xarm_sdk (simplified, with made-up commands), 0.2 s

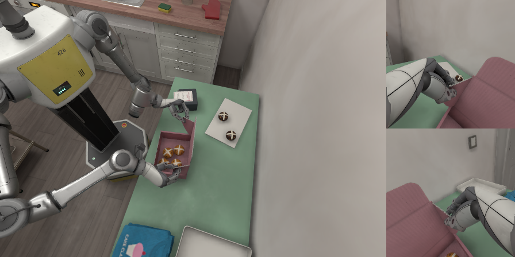R 705 -48 201, 35 70 -62, 89 -45 0, 0, tips 17 40 134, 24 58 135, 6 54 135, -12 53 131. L 601 183 201, 76 -20 -62, -26 -96 -1, 0, tips 17 -41 133, 25 -57 135, 6 -55 134, -11 -47 60. Base. Camera 829 -200 976, -19 41 -89, 85 52 6
right.set_servo_cartesian([704.7, -47.6, 201.2, 180.0, -51.7, 63.3])
right.set_gripper_position(0)
right.move_thumb(16.8, 40.2, 134.2)
right.move_index(24.5, 57.8, 135.0)
right.move_middle(5.9, 54.1, 135.1)
right.move_ring(-11.6, 53.0, 130.5)
left.set_servo_cartesian([601.2, 182.7, 200.8, -179.4, -51.7, -15.7])
left.set_gripper_position(0)
left.move_thumb(17.1, -41.3, 133.3)
left.move_index(25.3, -56.9, 135.4)
left.move_middle(6.0, -55.2, 133.9)
left.move_ring(-10.7, -46.9, 60.1)
base.move(0.0, 0.0, 0.0)

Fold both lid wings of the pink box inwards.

right.set_servo_cartesian([701.6, -43.6, 198.9, 180.2, -51.7, 64.0])
right.set_gripper_position(2)
right.move_thumb(16.3, 49.2, 131.2)
right.move_index(23.3, 51.6, 132.4)
right.move_middle(5.8, 51.4, 133.9)
left.set_servo_cartesian([601.5, 179.2, 199.5, -179.5, -51.5, -16.1])
left.move_thumb(15.1, -49.3, 130.3)
left.move_index(23.9, -50.8, 132.9)
left.move_middle(6.0, -52.3, 132.9)
left.move_ring(-10.7, -46.3, 60.5)
base.move(-0.1, -0.2, 0.0)
